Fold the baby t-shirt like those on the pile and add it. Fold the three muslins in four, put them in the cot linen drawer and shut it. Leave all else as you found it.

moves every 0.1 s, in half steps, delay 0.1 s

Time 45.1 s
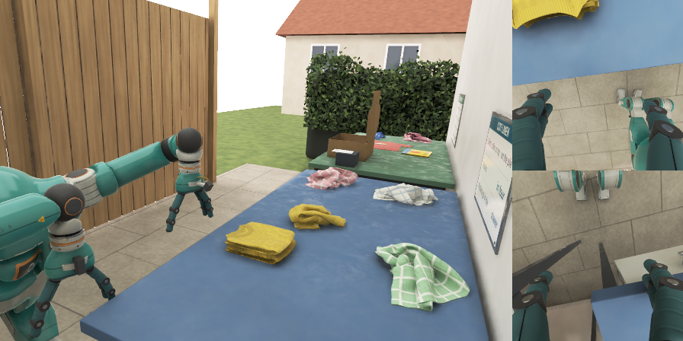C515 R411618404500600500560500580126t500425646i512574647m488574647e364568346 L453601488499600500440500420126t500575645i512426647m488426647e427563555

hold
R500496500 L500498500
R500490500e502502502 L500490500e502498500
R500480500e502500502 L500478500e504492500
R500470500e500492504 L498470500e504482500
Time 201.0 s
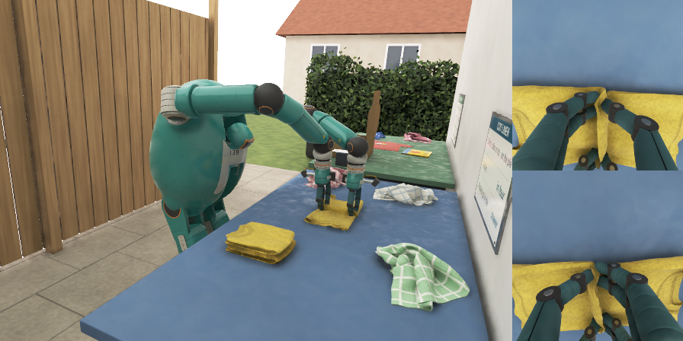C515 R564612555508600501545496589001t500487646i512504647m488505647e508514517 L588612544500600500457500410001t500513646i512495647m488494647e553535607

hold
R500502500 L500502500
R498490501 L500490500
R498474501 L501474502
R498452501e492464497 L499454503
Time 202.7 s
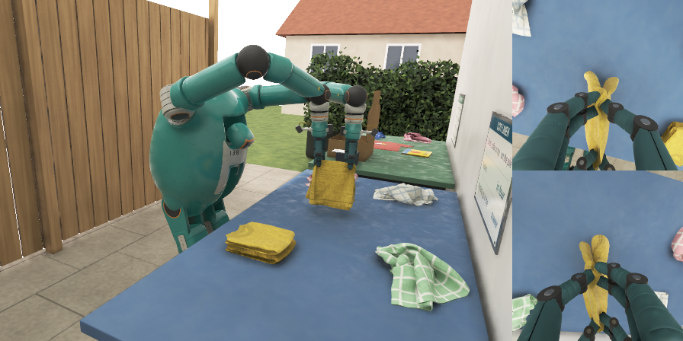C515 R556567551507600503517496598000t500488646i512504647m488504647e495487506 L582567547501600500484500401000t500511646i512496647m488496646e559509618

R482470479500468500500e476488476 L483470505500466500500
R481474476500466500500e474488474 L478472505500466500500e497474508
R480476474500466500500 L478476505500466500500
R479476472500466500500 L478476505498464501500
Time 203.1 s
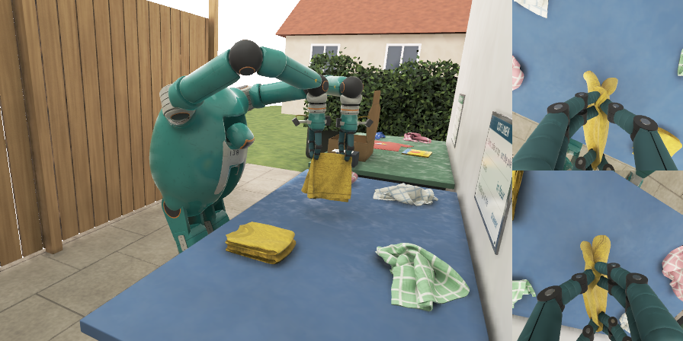C515 R552561546506600505492495600000t500488646i512504647m488504647e489485500 L578560548501600500510500400000t500511645i512496647m488496646e558503620

R478482470501464502500 L476484506499464503500
R481482471500464500500 L474482505500466500500
R483482470498466501500 L473482503500466500500
R483484470498466501500e479498481 L473484503498466501500
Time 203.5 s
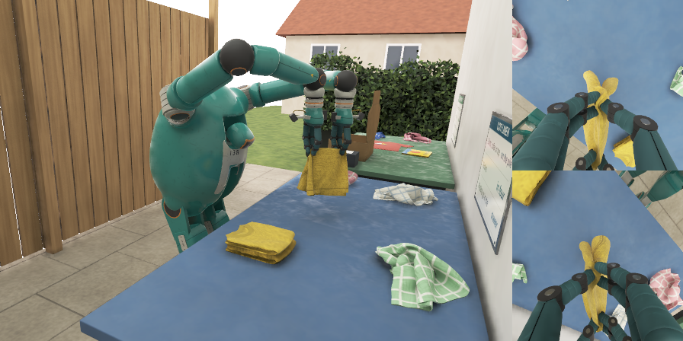C515 R547556540505600506466496594000t500489646i512504647m488504647e484486494 L572556549500600500536500407000t500511645i512496647m488496646e558500622

R486488473500466500500e481500482 L475488502498466501500
R487488475500466500500e481502482 L473488503500464500500
R488488473500466500500e484504483 L472490501500464500500
R488488473500464500500 L471488499500466500500
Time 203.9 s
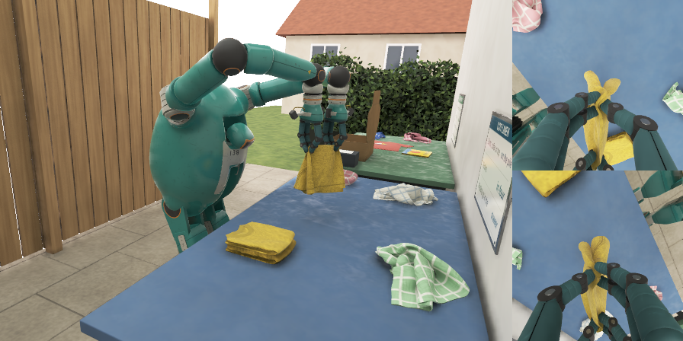C515 R544553534503600508442496582000t500489645i512504647m488504647e479486490 L566553550500600500559500419000t500511645i512496647m488496646e558496624

R489490474498464501500 L469490498498464501500
R489490474498466501500 L465490496498464501500
R489492474500466500500 L465492496500464500500
R489494474500466500500 L463494495500466500500
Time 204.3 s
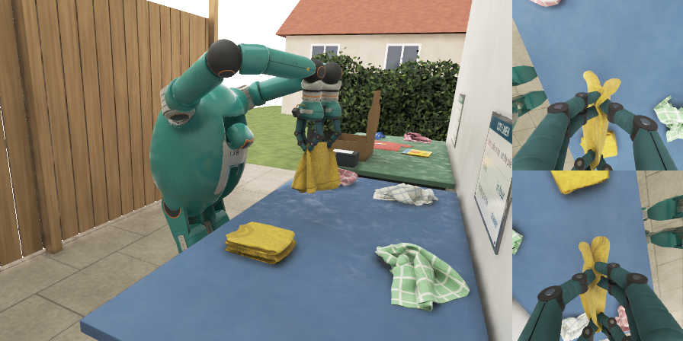C515 R542552529501600508425496566000t500489645i512504647m488504647e477487487 L560552549500600500576500435000t500511645i512496647m488496646e557494624

R491494475500466500500e487502490 L464494494498468501500
R494496481500472500500 L472496495498472501500
R496496486500480500500 L479498496500480500500
R497500493 L488500499500490500500
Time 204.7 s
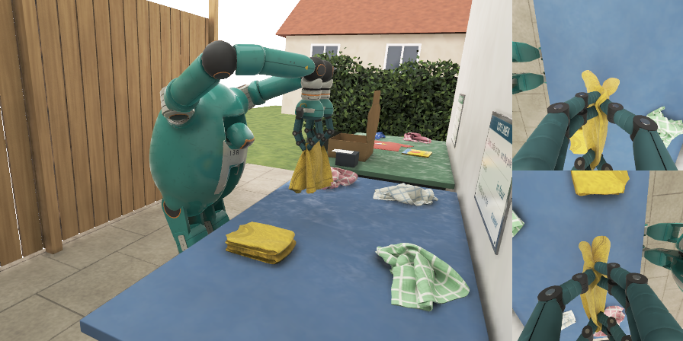C515 R540550524499600508411495546000t500489645i512504647m488504647e474489485 L552550548500600500589500455000t500511645i512496647m488496646e555491622

L497500499
hold
hold
E500499
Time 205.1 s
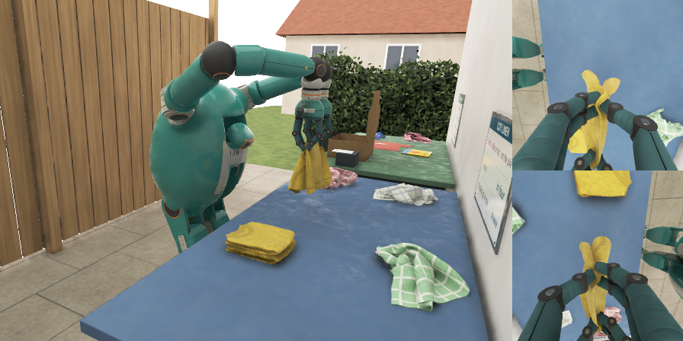C515 R540550524499600508411495545000t500489645i512504647m488504647e474489485 L552550548500600500590500456000t500511645i512496647m488496646e555491622

E496487
E491469
E488456
R500500500500498500500 E489462
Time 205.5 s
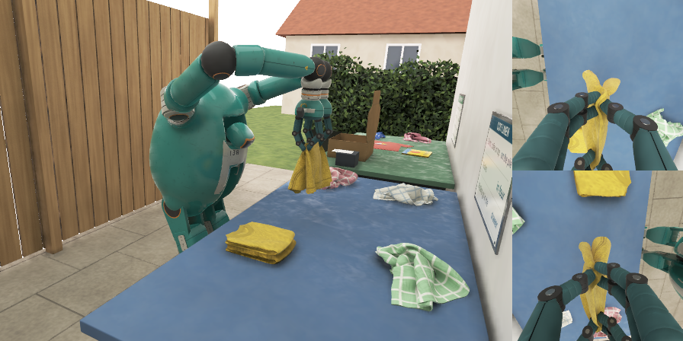C515 R540550524499600508411495545000t500489645i512504647m488504647e474489485 L552550548500600500590500456000t500511645i512496647m488496646e555491622

hold
hold
hold
hold
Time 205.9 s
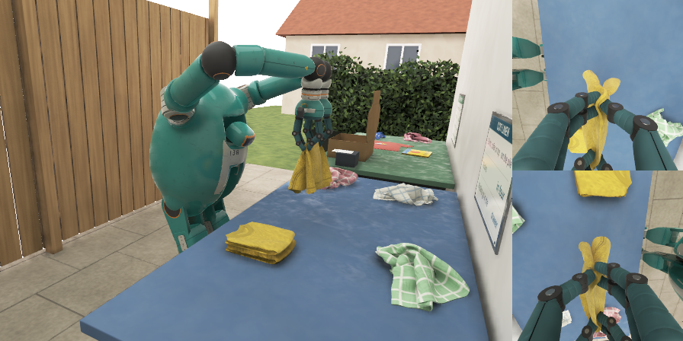C515 R540550524499600508411495544000t500489645i512504647m488504647e474489485 L552550548500600500590500456000t500511645i512496647m488496646e555491622

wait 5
B500498500
B500493500
B500489500
B500484500
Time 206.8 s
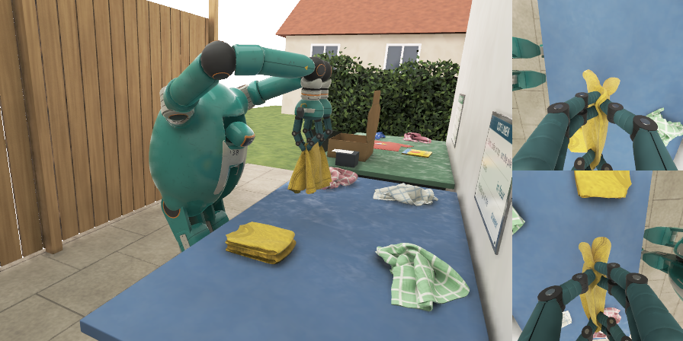C515 R539550523499600508411495544000t500489645i512504647m488504647e474489484 L551550547500600500590500456000t500511645i512496647m488496646e555491621

B500480500
B500476499
B500473499
B500471500
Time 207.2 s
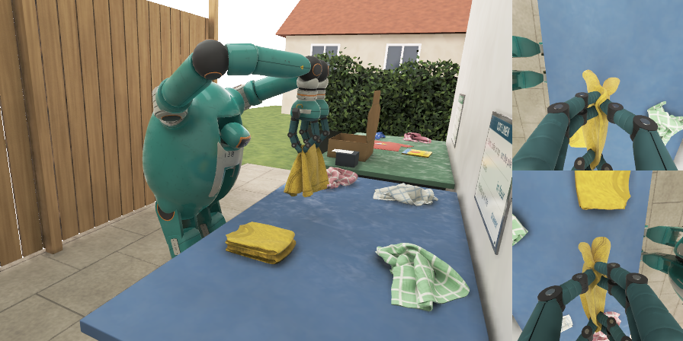C515 R534550512499600508411495545000t500489645i512504647m488504647e468489473 L546550537500600500590500456000t500511645i512496647m488496646e550491611

B500468500
B500465499
B500464499
B500464500
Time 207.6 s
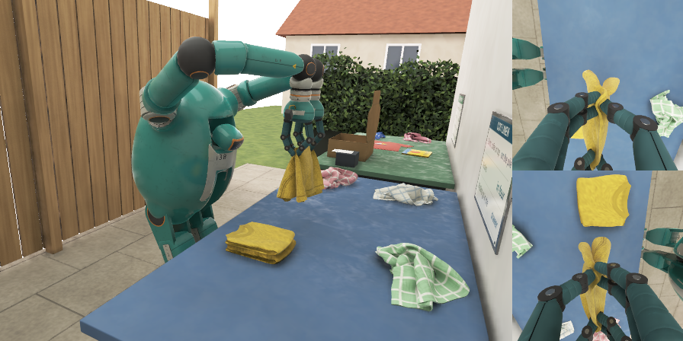C515 R527550499499600508411495545000t500489645i512504647m488504647e461489460 L539550523500600500590500456000t500511645i512496647m488496646e543491597

B500463500
L501500502500498500500 B500463500
B500464499
B500466499
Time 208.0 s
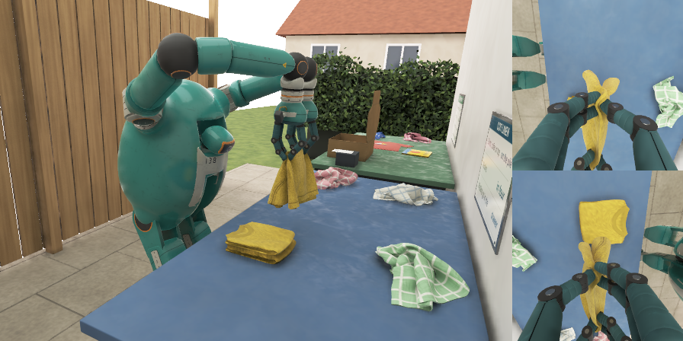C515 R520550484499600508411495545000t500489645i512504647m488504647e454489445 L532550508500600500590500457000t500511645i512496647m488496646e536491583

B500468500
B500470500
B500473500
B500476499
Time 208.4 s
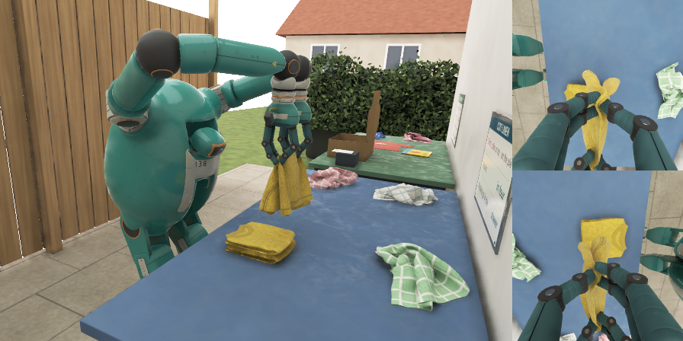C515 R514550473499600508411495545000t500489645i512504647m488504647e449489436 L526550498500600500590500457000t500511645i512496647m488496646e531491573

B500480499
B500484500
B500488500
B500493500
